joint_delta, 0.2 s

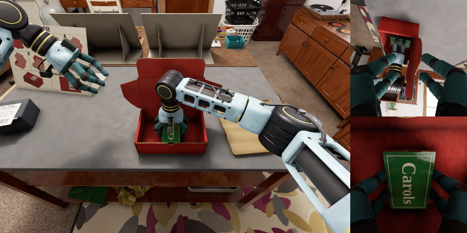R joints 74 8 -80 73 72 -92 -26, 498 16 807, 0 0 -100, 0 100 0, 66, tips 18 -40 131, 19 42 131, -19 41 131, -19 -41 131. L joints 71 50 -44 76 108 -100 -141, 535 236 1015, 0 -65 -76, 98 13 -11, 40, tips 19 28 131, 19 -28 131, -19 -28 131, -19 28 131. Torso joints 608. Base. Head 0 49. Camera 132 2 1310, 66 0 -75, 0 -100 0

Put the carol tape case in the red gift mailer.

R502500501501501496501504t500497500i500503500m500503500r500497500 Lt500499500i500500500m500500500r500500500 B500500500
